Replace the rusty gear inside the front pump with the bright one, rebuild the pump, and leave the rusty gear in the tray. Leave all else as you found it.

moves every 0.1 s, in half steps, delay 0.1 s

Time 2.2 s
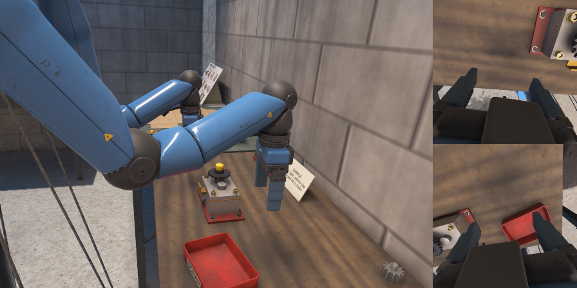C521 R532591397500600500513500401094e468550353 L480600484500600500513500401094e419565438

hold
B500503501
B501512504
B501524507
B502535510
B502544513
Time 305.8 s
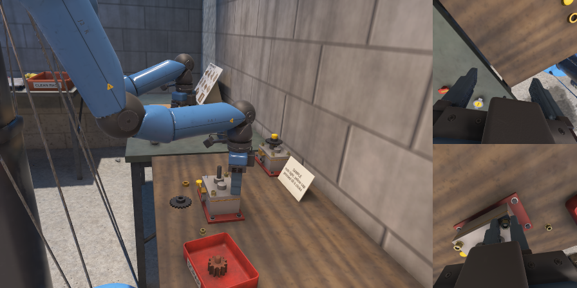C521 R518611438500600500501500400021e452544393 L470591529500600500447500415094e407550484

R500498500500386500500
R500498498500386500500
R500500498500386500500
R500500500500386500500
R500500500500384500500
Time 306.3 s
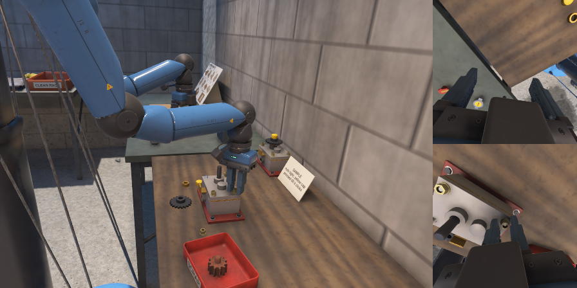C521 R518611437500600500589500455021e452544393 L470591529500600500447500415094e407550484

R500500500500384500500
R500498500500386498500
R500498500500386498500
R498500500498384500500
R500500500498384500500
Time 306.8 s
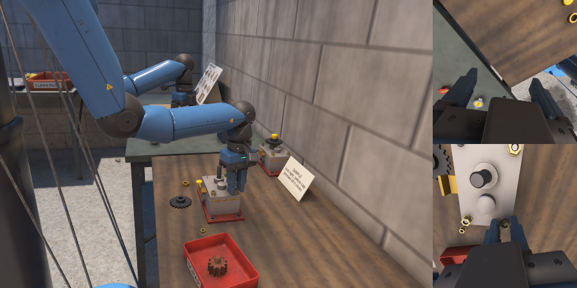C521 R518611437500600500581499558021e452544393 L470591529500600500447500415094e407550484

R500500500500386500500
R500500500500386500500
R500500500500392500479
R500498500500434500500
R500498500500478500500
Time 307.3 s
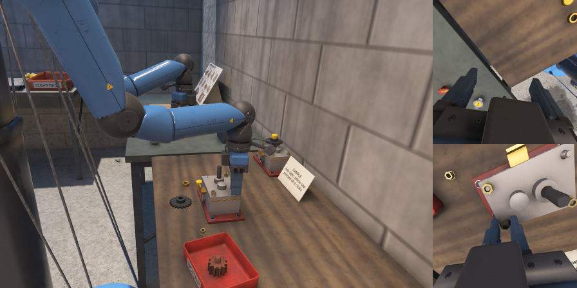C521 R518612437500600500488500599021e452544393 L470591529500600500447500415094e407550484

R500500500500496500500
hold
hold
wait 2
R498500500500550500500
R498500500500598500500
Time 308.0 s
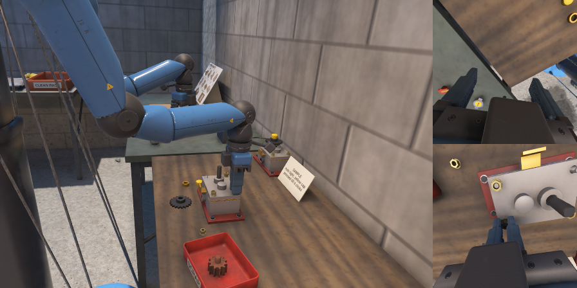C521 R518611438500600500477500597012e452544393 L470591529500600500447500415094e407550484

R498500500500612500500
R500500500500614500500
R500500500500616500500
R500500500500614500500
R500500500500614500500
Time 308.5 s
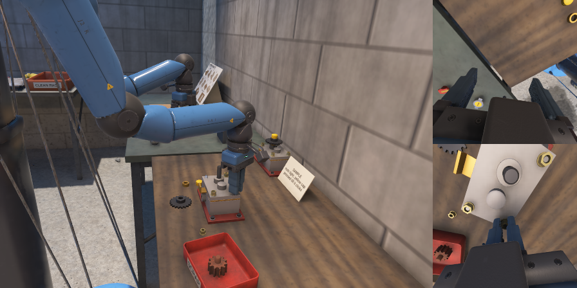C521 R518611438500600500571500570012e452544393 L470591529500600500447500415094e407550484

R500500500500616500500
R498500500500616500500
R498500500500614500500
R500500500500614500500
R500500500500616500500
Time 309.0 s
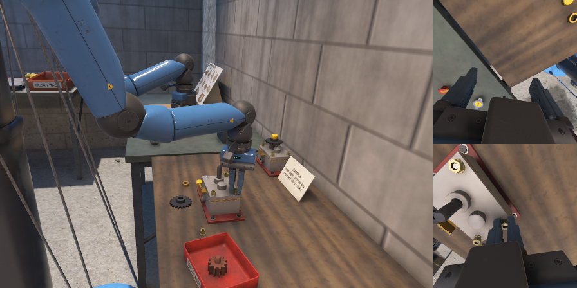C521 R518611438500600500595500470012e452544393 L470591529500600500447500415094e407550484

R500500500500616500500
R500500500500614500500
R500500500500614498500
R500500500500614498500
R500500500500614500500
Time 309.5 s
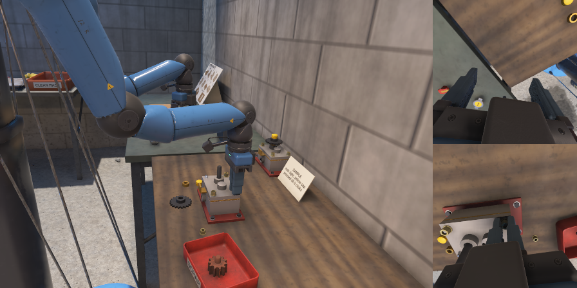C521 R518611438500600500517500402012e452544393 L470591529500600500447500415094e407550484

R500500500502616500500
R500500500502616500500
R500500500500614500500
R500500500500614500500
R500500500500616500500
